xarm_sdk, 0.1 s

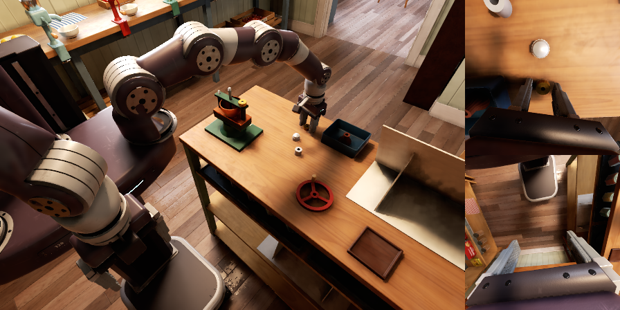R 286 -9 265, 0 0 -100, 0 100 0, 94. L 229 702 19, 0 1 -100, -96 29 1, 41. Base. Camera 535 -3 693, -48 46 -75, 75 66 -7
right.set_servo_cartesian([286.1, -9.0, 264.9, -179.9, -0.1, -180.0])
right.set_gripper_position(850)
left.set_servo_cartesian([229.1, 702.3, 18.9, 179.7, 0.6, -107.1])
left.set_gripper_position(367)
base.move(0.0, 0.0, 0.0)

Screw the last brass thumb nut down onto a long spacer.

right.set_servo_cartesian([286.2, -9.2, 264.9, -179.9, -0.1, -180.0])
left.set_servo_cartesian([228.8, 702.2, 19.6, 179.6, 0.5, -107.1])
left.set_gripper_position(5)
base.move(0.2, 0.1, 0.0)
